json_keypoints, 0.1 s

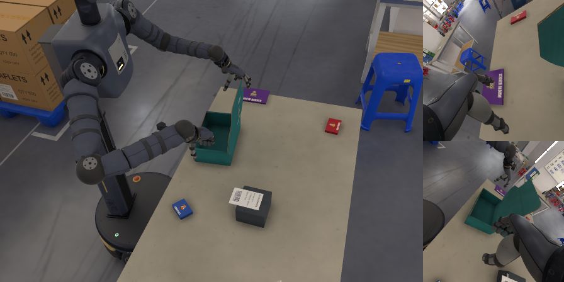R 441 -217 203, 1 0 -100, 25 97 0, 59, tips 15 10 124, 21 84 126, 4 84 125, -12 85 121, -27 87 109. L 533 304 97, -8 -3 -100, -94 -34 8, 96, tips 15 12 123, 24 -106 124, 6 -106 125, -10 -40 66, -22 -39 60. Base. Camera 703 -1204 1264, -15 69 -71, 99 14 -7
{"right": {"points": [439.8, -217.1, 323.2, 430.6, -255.9, 203.2, 450.6, -179.1, 203.1], "thumb": [14.7, 9.6, 124.5], "index": [21.2, 83.8, 125.5], "middle": [4.0, 84.1, 125.1], "ring": [-12.1, 84.7, 121.2], "little": [-27.5, 86.6, 109.5]}, "left": {"points": [541.5, 307.8, 217.0, 478.2, 284.5, 102.1, 586.9, 323.8, 92.7], "thumb": [14.9, 12.1, 123.0], "index": [24.0, -105.7, 124.1], "middle": [6.4, -106.3, 125.4], "ring": [-9.9, -39.7, 66.4], "little": [-21.5, -39.4, 59.8]}, "base": [0.0, 0.0, 0.000]}

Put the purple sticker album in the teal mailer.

{"right": {"points": [439.8, -217.4, 323.2, 430.5, -256.3, 203.3, 450.7, -179.1, 203.2], "thumb": [14.8, 9.4, 124.5], "index": [21.1, 83.8, 125.5], "middle": [4.1, 84.0, 125.0], "ring": [-12.1, 84.9, 121.2], "little": [-27.3, 86.6, 109.5]}, "left": {"points": [552.0, 319.6, 215.9, 493.0, 286.7, 101.0, 594.2, 342.5, 91.5], "thumb": [15.0, 11.8, 122.9], "middle": [6.5, -106.0, 125.3], "ring": [-10.0, -39.7, 66.3], "little": [-21.3, -39.2, 60.2]}, "base": [-0.1, 0.0, 0.000]}
